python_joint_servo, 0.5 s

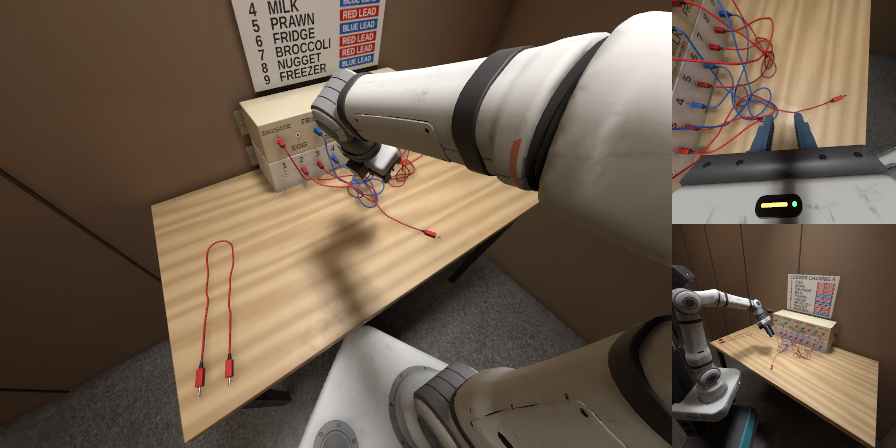R joints -55 -2 112 -36 65 88, 399 270 163, 53 -19 -83, -33 -94 0, 29. Torso joints 286. Base. Head 26 52. Camera -9 183 491, 56 27 -78, 43 -90 0
arm.servo_j([-0.953, -0.041, 1.956, -0.636, 1.134, 1.543])
arm.gripper.move(0.029)
torso.move(0.286)
base.move(0.000, 0.000, 0.000)
head.move(0.450, 0.902)

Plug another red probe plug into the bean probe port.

arm.servo_j([-0.808, 0.081, 1.923, -0.574, 1.404, 2.079])
head.move(0.449, 0.902)
